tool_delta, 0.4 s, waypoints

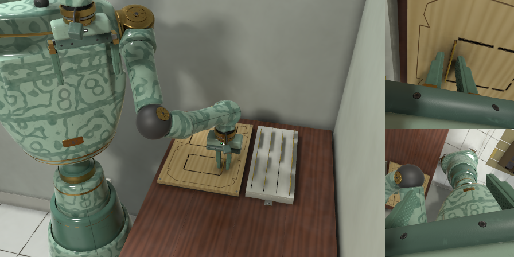R -226 447 810, 0 100 0, -93 0 -37, 110. L 101 939 1070, 0 100 0, -97 0 23, 20. Base. Camera 961, 0 59 80, 100 0 0

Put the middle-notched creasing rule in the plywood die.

R500500500500500500500 L489457468 B500500500
